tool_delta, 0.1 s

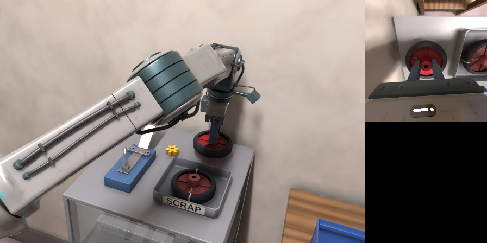R 123 534 829, 0 100 0, -26 -1 -97, 27. Camera 1475, 3 51 86, 100 -7 0

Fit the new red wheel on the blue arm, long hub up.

R467532476500500491490
